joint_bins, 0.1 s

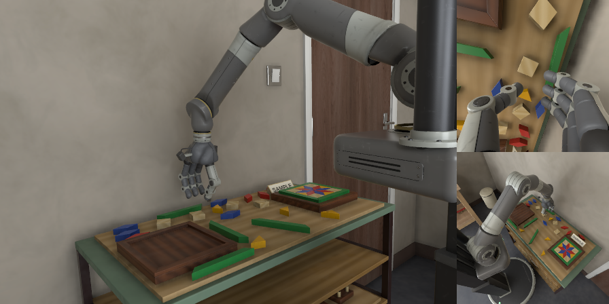R joints -21 52 8 85 -22 45 0, 646 295 893, 9 4 -100, 92 39 10, 38, tips 0 -31 176, 30 29 178, 0 30 178, -30 29 178. Torso joints 829. Base. Camera -400 635 1182, 91 -39 -14, -40 -92 -5

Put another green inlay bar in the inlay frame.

122 136 126 113 127 137 133 64 128 128 128 128 128 128 128 128 128 128 128 128 128 128 128 128
